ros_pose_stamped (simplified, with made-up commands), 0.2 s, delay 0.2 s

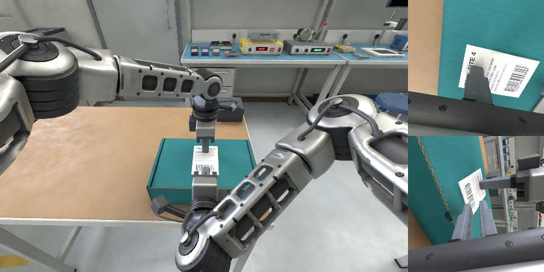R 398 -5 115, 94 -3 -35, 35 -1 94, 13. L 514 -5 97, 0 0 -100, -100 2 0, 0. Base. Head 0 40. Camera 124 0 474, 77 0 -64, 0 -100 0
right_pose: {position: {x: 0.3981, y: -0.0051, z: 0.1147}, orientation: {x: 0.589, y: 0.572, z: 0.397, w: 0.410}}
right_gripper: {position: 0.0130}
left_pose: {position: {x: 0.5140, y: -0.0052, z: 0.0972}, orientation: {x: -0.699, y: 0.715, z: -0.001, w: 0.001}}
left_gripper: {position: 0.0000}
base: {forward: 0.0000, left: 0.0000, turn_left: 0.000}
head: {pan: -0.001, tilt: 0.699}

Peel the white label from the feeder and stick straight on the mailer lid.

right_pose: {position: {x: 0.4013, y: -0.0274, z: 0.1163}, orientation: {x: 0.589, y: 0.572, z: 0.397, w: 0.410}}
right_gripper: {position: 0.0210}
left_pose: {position: {x: 0.5141, y: -0.0052, z: 0.0943}, orientation: {x: -0.699, y: 0.715, z: 0.000, w: 0.001}}
base: {forward: -0.0001, left: 0.0000, turn_left: 0.000}
head: {pan: -0.004, tilt: 0.699}
